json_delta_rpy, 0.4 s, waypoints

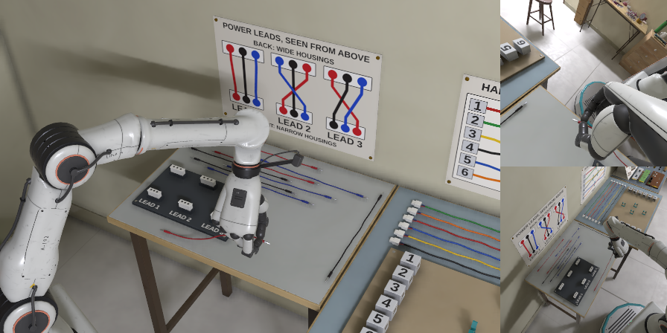R 586 -116 877, 28 10 -96, -85 -44 -29, 0, tips 24 55 155, 26 75 156, 9 64 89, -14 61 79, -31 59 72. Base. Camera -66 -1007 2030, 45 62 -64, 78 -62 -6

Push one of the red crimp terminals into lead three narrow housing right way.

{"arm": {"position": {"x": 10.5, "y": 3.7, "z": 63.1}, "rotation": {"roll": 22.3, "pitch": -19.2, "yaw": 21.3}, "thumb": {"thumb_x": 1.6, "thumb_y": 8.5, "thumb_z": -4.5}, "index": {"index_x": 1.2, "index_y": -7.4, "index_z": -3.9}, "middle": {"middle_x": 0.0, "middle_y": -0.3, "middle_z": 0.5}, "ring": {"ring_x": -0.4, "ring_y": 0.4, "ring_z": -0.3}, "little": {"little_x": 0.8, "little_y": -0.4, "little_z": 0.4}}, "base": {"forward": 0.0, "left": 0.1, "turn_left": 0.0}}
